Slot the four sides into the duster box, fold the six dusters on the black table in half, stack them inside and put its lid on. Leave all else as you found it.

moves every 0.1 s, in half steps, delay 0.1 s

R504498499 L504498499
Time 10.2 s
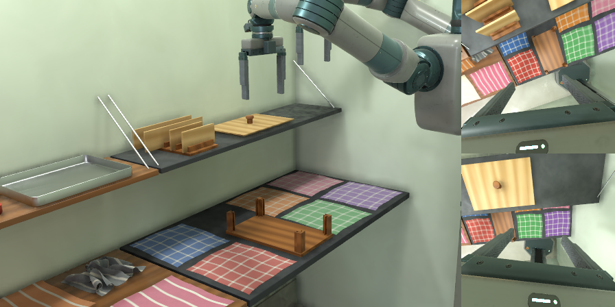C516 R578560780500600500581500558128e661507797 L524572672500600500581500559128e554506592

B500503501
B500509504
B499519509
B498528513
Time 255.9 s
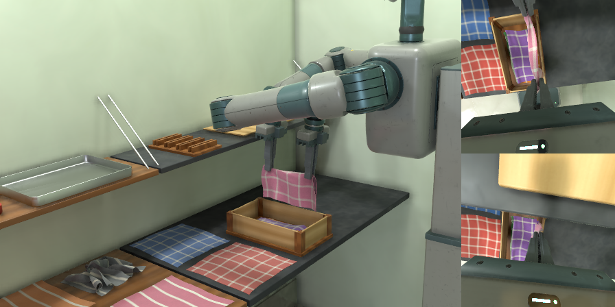C516 R530649727492599506565500576003e602558770 L562649699492600506564500576008e497579649

hold
R499498498
hold
hold
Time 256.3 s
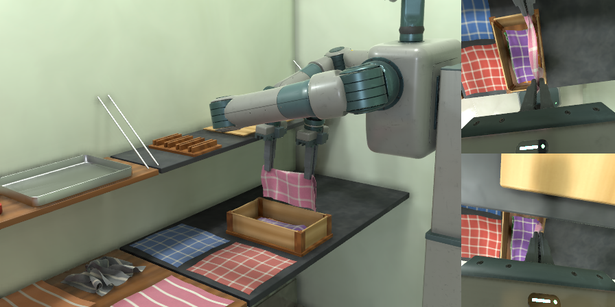C516 R530649727492599506565500576003e602559770 L562649699492600506564500576008e497579649

hold
R501498498
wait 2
R501506498 L501506498
R502514499502500499500 L503514497
R504528501 L504528499502500501500
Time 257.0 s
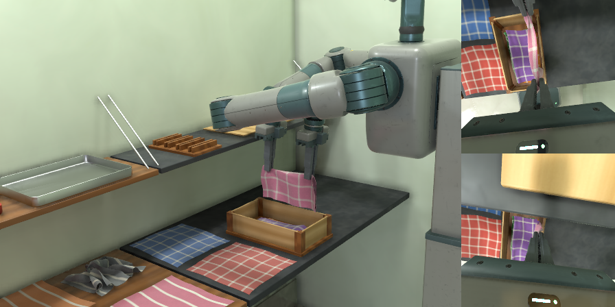C516 R530650727492599506565500576003e602559770 L562649699492600506564500576008e497580649

R505538503 L507538502
R508546506 L510546506
R510548508 L511550510
R511548510 L511550510
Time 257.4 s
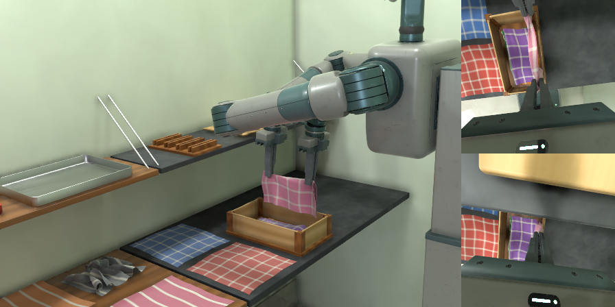C516 R531656728493599507565500576003e602563769 L563656700492599507564500576008e499584649

R511550510502500499500 L511550510502500499500
R508550506503500497500 L507550504503500497500
R502550501505500497500 L502550499505500497500
R496546491507500496500 L495546489507500494500e487528468
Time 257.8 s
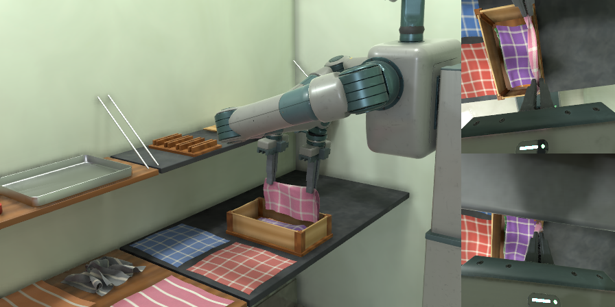C516 R532664729494599508565498576003e602568769 L565664702493599508564499576008e500590648

R487540481507500496500 L487540481507500494500
R480534472507500496500 L480534472507500494500
R475532467507500494500 L477532467507500494500
R475530467507500496500 L475530467
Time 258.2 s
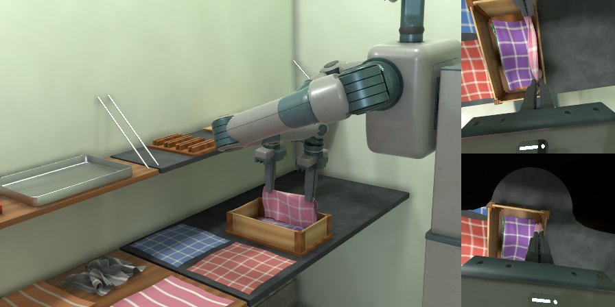C516 R529671726496599511565494576003e596572764 L562671698496599511564494576008e497594642

R475532467507500496500 L475532467505500497500
R475532469505500497500 L475534469505500497500
R475534469505500497500 L475536467505500495500
R475534469505500497500 L475534469507500494500
